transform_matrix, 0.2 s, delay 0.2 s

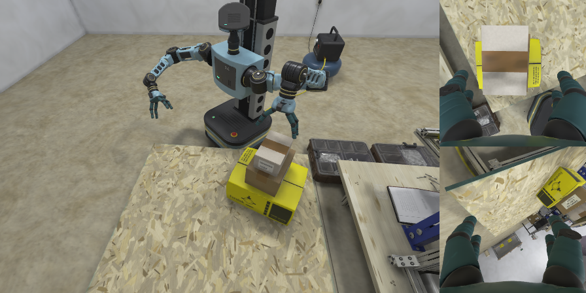R 502 -146 213, 18 81 -55, -66 52 55, 112, tips 19 -66 131, 19 66 131, -19 67 131, -19 -66 131. L 273 532 428, 31 13 -94, 36 -93 -1, 112, tips 19 76 125, 19 -76 125, -19 -76 125, -19 76 125. Camera 801 873 1004, -38 -54 -75, -79 61 -3
right matrix: -0.730 -0.659 0.181 0.502 -0.265 0.518 0.814 -0.146 -0.630 0.546 -0.552 0.213; gripper: 0.112; thumb: 0.019 -0.066 0.131; index: 0.019 0.066 0.131; middle: -0.019 0.067 0.131; ring: -0.019 -0.066 0.131
left matrix: 0.878 0.361 0.314 0.273 0.337 -0.933 0.129 0.532 0.339 -0.008 -0.941 0.428; gripper: 0.112; thumb: 0.019 0.076 0.125; index: 0.019 -0.076 0.125; middle: -0.019 -0.076 0.125; ring: -0.019 0.076 0.125

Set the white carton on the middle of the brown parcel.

right matrix: -0.730 -0.659 0.182 0.502 -0.265 0.518 0.814 -0.146 -0.630 0.546 -0.552 0.213; index: 0.019 0.067 0.131
left matrix: 0.827 0.356 0.434 0.242 0.314 -0.934 0.168 0.488 0.465 -0.003 -0.885 0.447; index: 0.019 -0.077 0.125
